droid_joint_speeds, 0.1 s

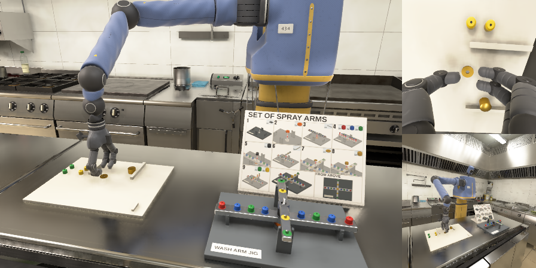R joints 91 70 -122 81 -59 5 -76, 664 -745 36, -1 0 -100, -100 3 1, 32, tips 0 -29 159, 15 27 160, -15 26 160. Torso joints 898. Base. Camera 1563 -193 565, -92 -17 -36, -18 98 0

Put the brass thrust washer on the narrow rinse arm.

[-0.04, -0.03, 0.00, -0.03, 0.03, 0.01, 0.01, 0.79, 0.000, 0.000, 0.000, 0.000, 0.000, 0.000, 0.000, 0.000, 0.000, -0.001, 0.000, 0.000, 0.00]
